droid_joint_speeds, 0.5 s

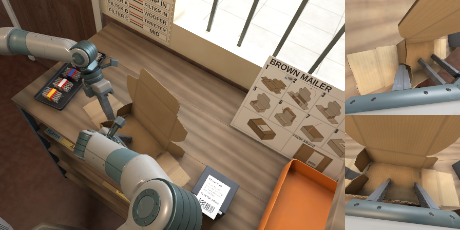R joints 125 -1 -116 116 -104 65 -64, 557 97 19, 58 5 -81, 9 -100 0, 81. L joints 104 62 -97 111 118 -70 52, 544 241 29, 2 -50 -87, 9 -86 50, 0. Torso joints 504. Base. Camera 334 -270 888, 40 39 -83, 79 -60 10

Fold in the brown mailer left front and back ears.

[0.00, 0.00, 0.00, 0.00, 0.00, 0.00, 0.00, 0.36, 0.00, -0.04, 0.02, 0.12, 0.04, 0.01, 0.18, 1.00, 0.000, 0.000, 0.000, 0.000]
